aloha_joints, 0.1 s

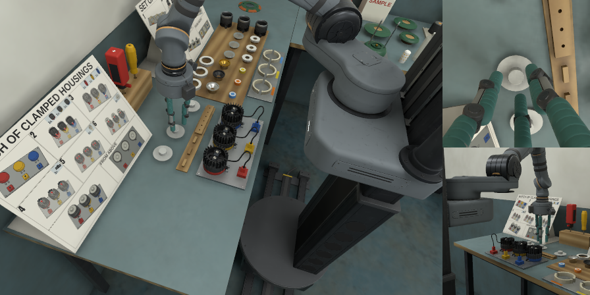R joints 45 -67 53 103 -7 28 -106, 521 24 851, 0 0 -100, -87 -49 0, 36. Torso joints 823. Base. Camera 275 607 1521, 10 -62 -78, -96 -27 10
[0.793, -1.161, 0.923, 1.801, -0.118, 0.485, -1.843, 0.28, 0.823, 0.000, 0.000, 0.000]

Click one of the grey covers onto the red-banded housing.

[0.790, -1.165, 0.919, 1.806, -0.141, 0.482, -1.816, 0.28, 0.823, 0.000, 0.000, 0.000]
